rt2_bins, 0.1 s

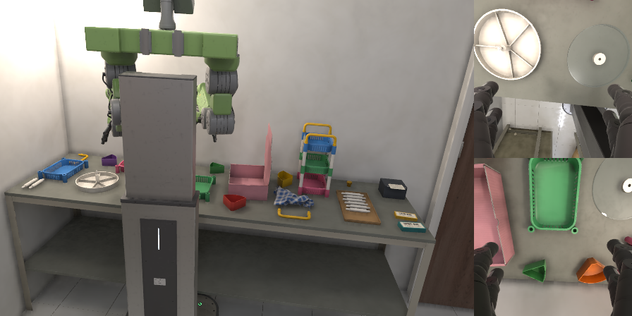R 526 -72 1033, 0 0 -100, 0 100 0, 126, tips 18 -74 147, 18 74 147, -18 74 147, -18 -74 147. L 383 331 1032, 0 0 -100, 0 -100 0, 126, tips 18 74 147, 18 -74 147, -18 -74 147, -18 74 147. Base. Camera -1351 -294 1635, 94 1 -35, 3 -100 5

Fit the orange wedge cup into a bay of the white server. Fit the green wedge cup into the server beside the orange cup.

0 128 128 128 128 128 128 0 128 128 128 128 128 128 128 128 128 128 128 128 128 128 128 128 128 128 0 128 128 128 128 128 128 128 128 128 128 128 128 146 142 126
